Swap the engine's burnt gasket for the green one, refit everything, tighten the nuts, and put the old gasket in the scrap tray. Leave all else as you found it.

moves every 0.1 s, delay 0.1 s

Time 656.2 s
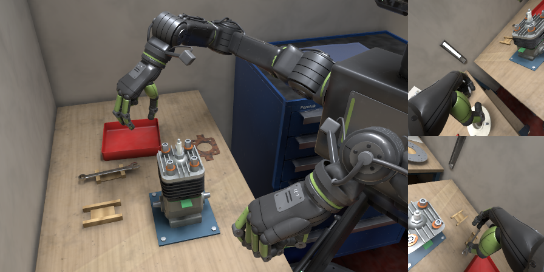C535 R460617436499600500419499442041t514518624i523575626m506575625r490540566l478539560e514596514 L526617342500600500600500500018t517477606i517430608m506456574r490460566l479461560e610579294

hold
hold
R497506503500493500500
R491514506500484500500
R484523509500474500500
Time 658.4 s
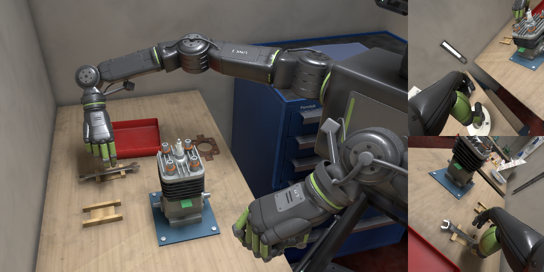C535 R431658450495600498533500405041t514518624i523575626m506575625r490540566l478539560e494596486 L526617342500600500600500500018t517477606i517430608m506456574r490460566l479461560e610579294

R500514500e498514495 Le498502501
R500520499e497518493
R500521499
R500517500
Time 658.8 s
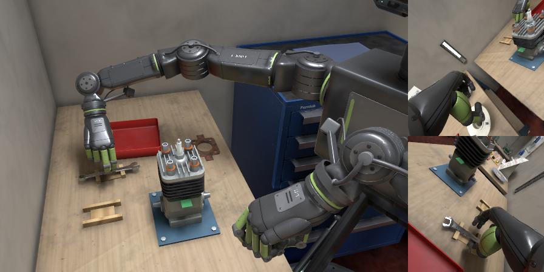C535 R431663450495600498533500405041t514518624i523575626m506575625r490540566l478539560e493602485 L526617342500600500600500500018t517477606i517430608m506456574r490460566l479461560e610579294

R501511499
R501507500
R501504500500499500500
R502503500
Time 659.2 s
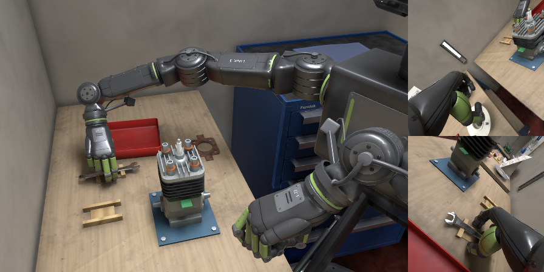C535 R430671450495600498532500405041t514518624i523575626m506575625r490540566l478539560e492605482 L526617342500600500600500500018t517477606i517430608m506456574r490460566l479461560e610579294

R502502499
Ri501502500
hold
Ri501503500
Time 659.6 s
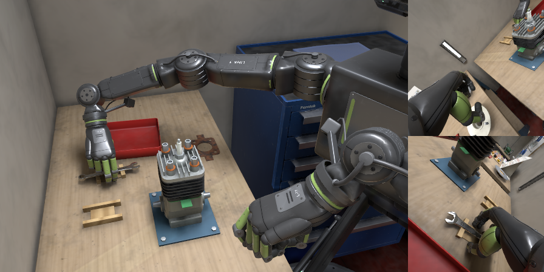C535 R430672449496600497533499406040t515518624i523573625m506575625r490540566l478539560e492606481 L526617342500600500600500500018t517477606i517430608m506456574r490460566l479461560e610579294

hold
R502499501t500510500i500497500m501490500
R504495501t500504501m501496501
R505492501t501506500m500498500r500500499l500501499
Rt501506499i500495500m500498499r500500497l501501498
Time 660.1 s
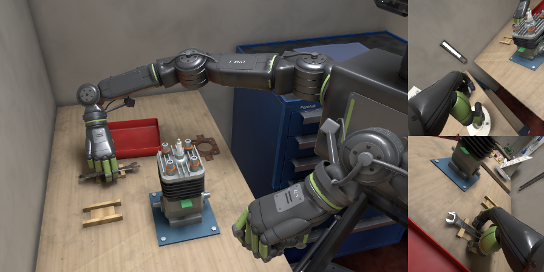C535 R431671450496600498533499406032t515524624i524572625m507570625r490540566l478539560e492605482 L526618342501600500600499500018t517477606i517430608m506456574r490460566l479461560e610579294

Rt501508498i500495499m500496498l501500497
Rt500501500i500498500m500497500r500500501l500500501
Ri500499501
Rt500502500i500499500m500499500r500500501l500500501
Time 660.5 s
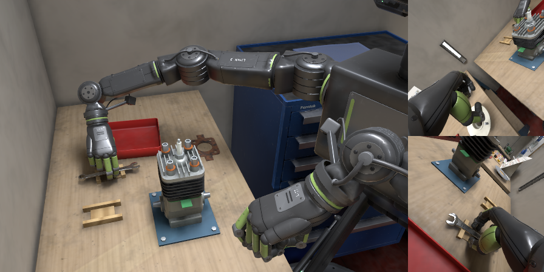C535 R431670450496600498533500406022t516530623i524567624m507567624r490540564l479539558e493604484 L526617342500600500600500500018t517477606i517430608m506456574r490460566l479461560e610579294

Rt500501500i500498500m500498500r500500501l500500501
Rt500503500l501500500
Rt499499501i500499501
Rt500503500i500499500m500499500r500500499
Rt500499500i500499500r500501500
Rt500499500
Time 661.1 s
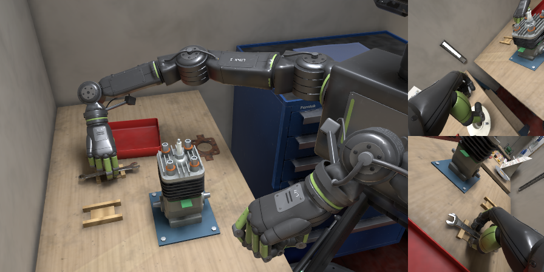C535 R431670450496600498533500406019t515530624i524565625m506565625r490540566l479539559e493604484 L526617342500600500600500500018t517477606i517430608m506456574r490460566l479461560e610579294

hold
R502497500
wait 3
R501499499
Rt500504500i500496500m500496500
